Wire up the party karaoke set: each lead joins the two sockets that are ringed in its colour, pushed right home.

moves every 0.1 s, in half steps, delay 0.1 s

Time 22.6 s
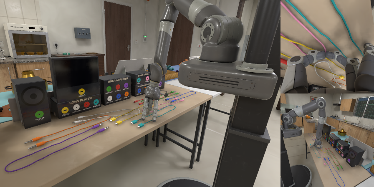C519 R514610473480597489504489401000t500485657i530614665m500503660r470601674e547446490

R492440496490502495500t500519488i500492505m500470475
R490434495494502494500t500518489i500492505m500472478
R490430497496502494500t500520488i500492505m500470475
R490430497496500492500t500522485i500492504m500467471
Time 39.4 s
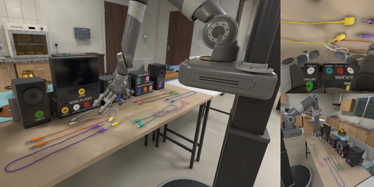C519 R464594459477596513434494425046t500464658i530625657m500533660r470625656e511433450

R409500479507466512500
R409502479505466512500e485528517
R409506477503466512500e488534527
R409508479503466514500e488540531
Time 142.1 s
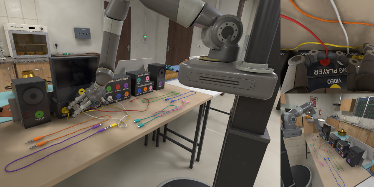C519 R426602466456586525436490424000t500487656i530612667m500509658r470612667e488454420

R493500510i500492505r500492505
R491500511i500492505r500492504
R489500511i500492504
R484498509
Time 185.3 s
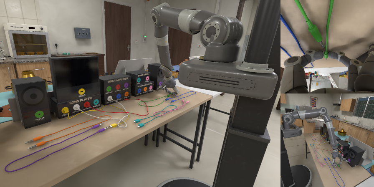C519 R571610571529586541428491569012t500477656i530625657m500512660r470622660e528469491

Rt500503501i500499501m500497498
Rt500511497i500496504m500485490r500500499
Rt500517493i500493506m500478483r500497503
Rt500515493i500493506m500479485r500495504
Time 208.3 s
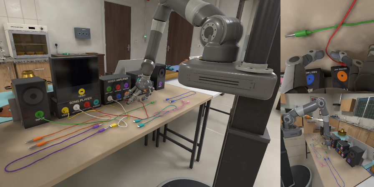C519 R504607518484598514417495445015t500479658i530625657m500518660r470624657e537446486

R500516502
R498508498
R498506498500500500500t500499501
Rt500503501m500495500
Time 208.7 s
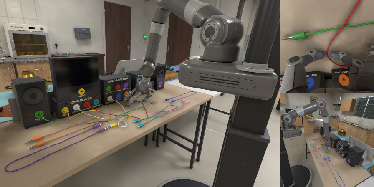C519 R504610518484598515417495445014t500480657i530625657m500518660r470624657e534449486

hold
Rt500503501m500495500
R500506498t500503501m500495500
Rm500495500
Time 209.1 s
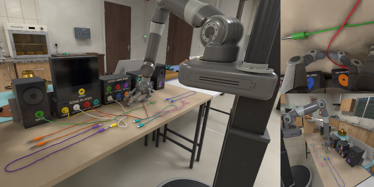C519 R504611519485598515417495445006t500483657i530625657m500513660r470624657e534449486

Rt500503501m500495500
Rt500503501
Rt500503501
Rt500503501
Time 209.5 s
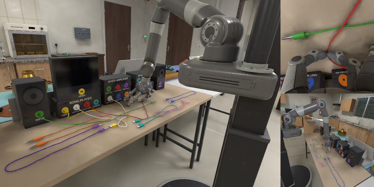C519 R504611519485598515417495445000t500487657i530625657m500508660r470624657e534449486

Rt500503501m500496500
Rt500503501
Rt500501501m500499500
Rt500507496i500497503m500488492r500498502
Rt500515490i500493506m500476482r500496504
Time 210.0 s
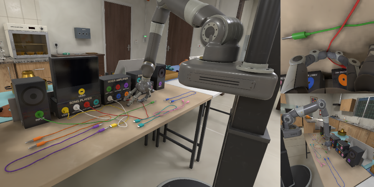C519 R504610518485598515417495445000t500488657i530625657m500508660r470624657e534449486

Rt500520485i500493506m500467473r500493506
Ri500492506r500492506
Rt500520486i500492506r500492506
Ri500492506r500492506
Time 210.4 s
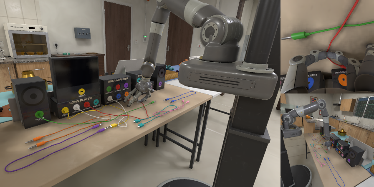C519 R504610518484598515417495445000t500489657i530619662m500507660r470616663e534449486

Ri500492506r500492505
Rt500521485r500492505
Ri500492506r500492505
R500502498498502502500r500492505
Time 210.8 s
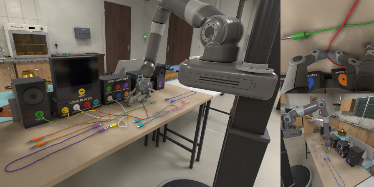C519 R504610518484598514417494445000t500489657i530617663m500507660r470607670e535449487

R502494498494502506500r500492504
R506480500492500508500i500492505m500467472r500492504
R508464496490494509500i500492505m500466472r500494503
R510452491488486507500t500519487i500492505m500470476r500494503e624488529
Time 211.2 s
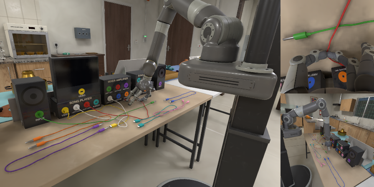C519 R505607518479597509417487446000t500489658i530608669m500507661r470597675e545448491

R514442491488478505500t500518487i500492505m500470477e625488521
R517440487488472501500t500521485i500493504m500468473r500499500
R517448483492468498500t500522484i500496502m500466471
R515456481494466498500
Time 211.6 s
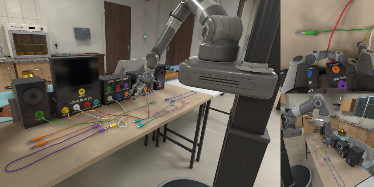C519 R508595515477597498428482433000t500489658i530600675m500507661r470593677e570445495

R515460481494464496500i500499500
R515464481496464496500i500499500m500465470
R515466479496466496500i500498500
R515466479496466496500t500522483i500497501
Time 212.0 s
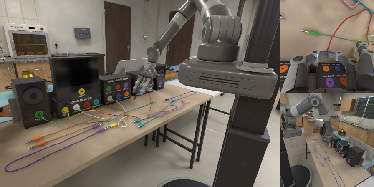C519 R511587510481598489448481417000t500489658i530598675m500507662r470594676e581443494

R513466479498466496500
R513470479498466496500
R511476475498466494500
R509482475498464496500
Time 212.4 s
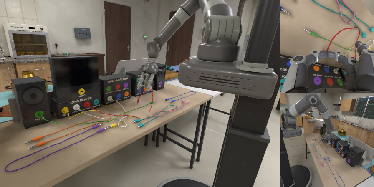C519 R514580506487598484468481407000t500489659i530595676m500507662r470594676e585440491

R504488474500464496500
R504492472500466496500
R504494470500466496500
R504496472500466496500
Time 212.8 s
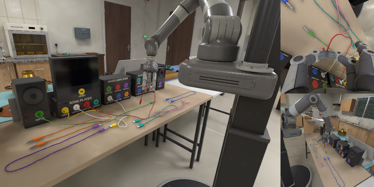C519 R516577499495598481498481402000t500489659i530595676m500507662r470594676e583437490

R507500476500466496500
R507508480500466496500e490508505
R513528489500468496500
R520546499500472496500
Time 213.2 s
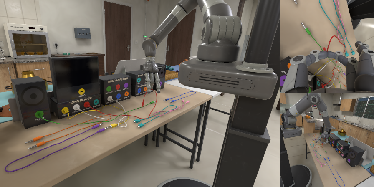C519 R518578494503598481523481405000t500489659i530595676m500507662r470594676e581437490

R522556507502478498500
R525560513502482498500
R527560514502486498500
R525560517502490500500
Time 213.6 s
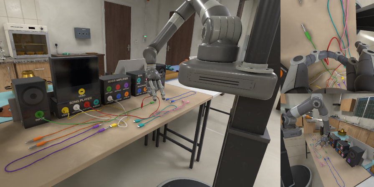C519 R523591496508598482538481410000t500489659i530595676m500507662r470594676e578445495

R525558517500492500500
R525554515500494500500
R519542513502496500500
R512528507
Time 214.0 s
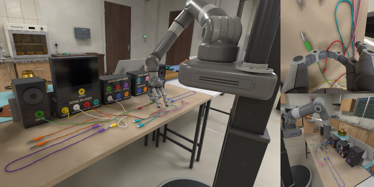C519 R529604500509598483543480412000t500489659i530595676m500507662r470594676e577454499

R504512504i500499500
R502504502t500519486i500497501m500469475r500498501
Rt500516489i500493503m500474480r500493503
Rt500513492i500493503m500478485
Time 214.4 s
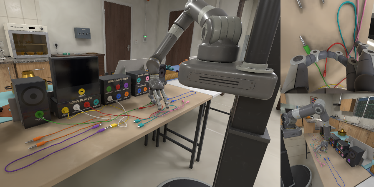C519 R530606500510598484544481412000t500489659i530593677m500507662r470593677e577456500

R500500498500498500500t500511493i500498501m500481487r500498501
Ri500502499r500503499
Ri500504498r500504498
Ri500505498m500482488r500505498
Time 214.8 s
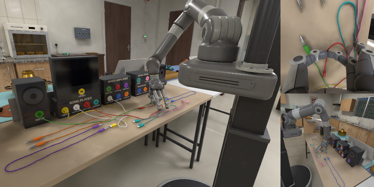C519 R530606500510598484545481413000t500489659i530590678m500507662r470590678e577456500

Rt500503495i500513494m500492492r500513494
Rt500492499i500523488m500507497r500523488
Rt500486499i500520488m500516498r500527483
Rt500484502i500516489m500518500r500521485
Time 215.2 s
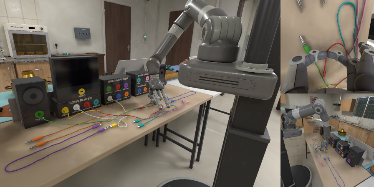C519 R530606500510598484545481413001t500486657i530608669m500510659r470609669e577456500

Rt500490500i500513489m500511501r500510492
Rt500496500i500510492r500504496
hold
Rr500502498
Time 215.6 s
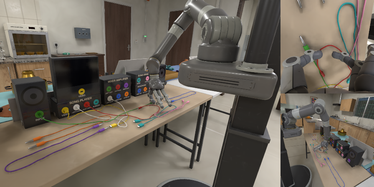C519 R530606500510598484545481413026t500474658i530624657m500524660r470622659e577456500

Rr500505496
hold
Rr500502498
R500496500
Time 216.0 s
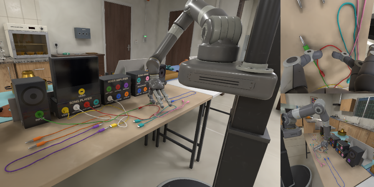C519 R530606500510598484545481412026t500474658i530625656m500524660r470625657e577456500

R500490500
R500482502e512492497
R498474504
R496472506500506500500
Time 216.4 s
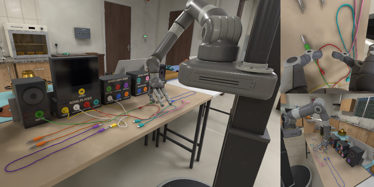C519 R530603501510598484545481412026t500474658i530625657m500524660r470624657e578455500

R496474506502518498500
R496478506504528496500
R496484504504534494500
R498488504504536494500
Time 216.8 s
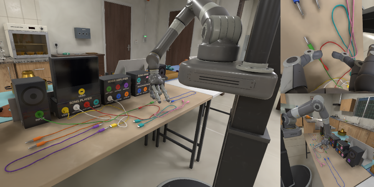C519 R529598502509598484533482407026t500474658i530625657m500524660r470624657e579450498

R498492502502534494500
R498492502502534494500
R498492504502536494500
R496492504502536496500
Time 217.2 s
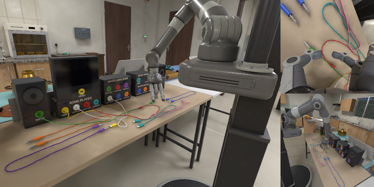C519 R529596503510598483502483401026t500474658i530625657m500524660r470624657e577448497

R496492504502534496500
R498492504502534496500e504496498
R498492502500536496500
R498492502500536498500
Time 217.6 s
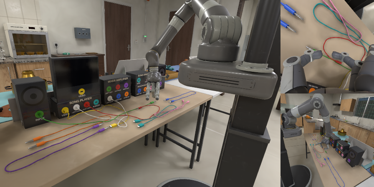C519 R528594503508598482474485405026t500474658i530625657m500524660r470624657e577446496

R498492504502534498500
R498492504500534498500
R498492504500536500500
R498492506502536500500
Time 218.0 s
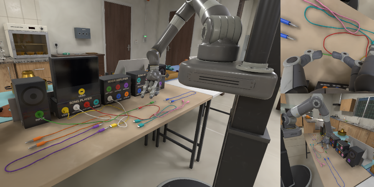C519 R527592504504598481449486415026t500474658i530625657m500524660r470624657e577445495

R498492506502536500500
R496492504502536502500
R496492506504534504500
R498494506504534504500
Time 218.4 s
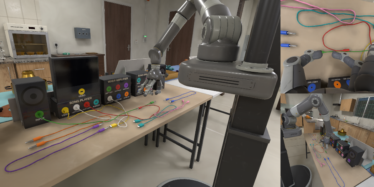C519 R527591506498598482427487433026t500474658i530625657m500524660r470624657e579442493

R496494504504534502500
R496494506506534502500
R496494506508534504500
R496494504508534504500
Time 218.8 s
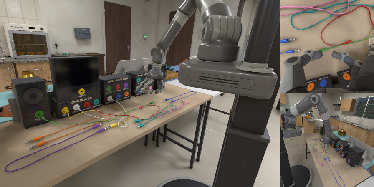C519 R526589507493599487414488451026t500474658i530625657m500524660r470624657e579439491

R496494508510534503500
R496498506510534503500
R496498508512534501500
R496500506512534501500
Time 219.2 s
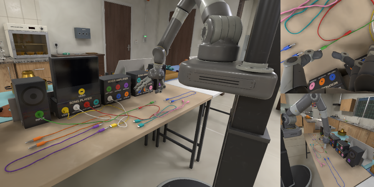C519 R525589509488599496404488475026t500474658i530625657m500524660r470624657e574433487

R496502506512532501500
R498504506514532499500
R498504506514528497500
R496502504512526497500
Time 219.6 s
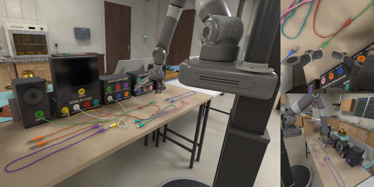C519 R524589511489599510401488503026t500474658i530625657m500524660r470624657e558428481

R498504502512524497500
R498504502512524497500
R496504502512524495500
R498506502514526495500
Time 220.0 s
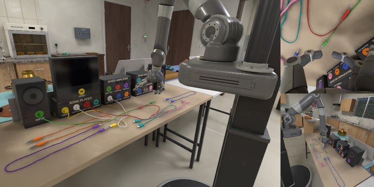C519 R524590512493598520403489521026t500474658i530625657m500524660r470624657e539428472

R500508504516528493500
R498508502516530491500
R498508502516532491500
R500508502515532489500
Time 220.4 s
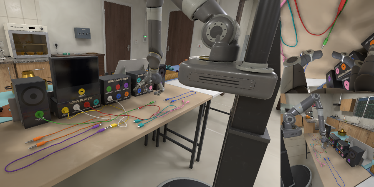C519 R524592513503595531409489541026t500474658i530625657m500524660r470624657e519432460

R500508500515530489500
R498506500512520491500
hold
hold
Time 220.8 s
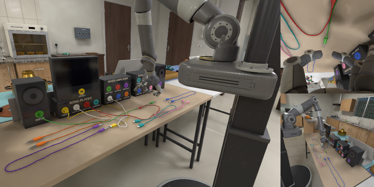C519 R523593513515591538418490556026t500474658i530625657m500524660r470624657e503440446

hold
hold
hold
R502504500506514494500
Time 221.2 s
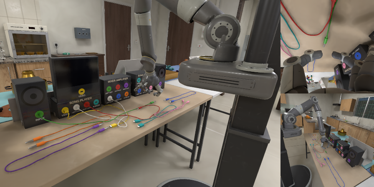C519 R524593513515591538418490556026t500474658i530625657m500524660r470624657e502441446

R500510500509526489500
R496516500511526489500
R498520502510522491500
R500518502506512496500
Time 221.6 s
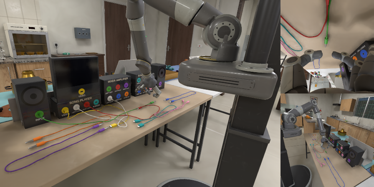C519 R524595513528587540428491568026t500474658i530625657m500524660r470624657e494448438

R500514500
R502508498
hold
hold
